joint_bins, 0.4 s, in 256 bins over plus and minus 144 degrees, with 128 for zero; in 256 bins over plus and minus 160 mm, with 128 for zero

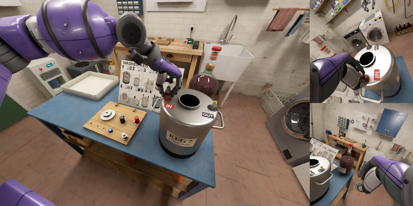R joints 118 95 -58 122 -78 64 -152, 435 -314 392, 17 32 -93, 97 10 21, 20, tips 15 29 125, 24 64 125, 6 64 125, -10 40 66. L joints 138 50 -98 113 102 -55 2, 485 80 288, 0 0 -100, -51 86 0, 16, tips 15 -32 124, 23 -63 125, 6 -64 125, -10 -42 56. Torso joints 397. Base. Head 18 43. Camera 176 27 523, 70 23 -68, 32 -95 0

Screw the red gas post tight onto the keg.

128 128 128 128 128 128 128 53 128 128 128 128 128 128 128 128 128 128 128 128 120 123 136 114 145 114 89 7 127 138 132 129 124 130 129 123 131 128 128 128 128 128 128 128 128 128
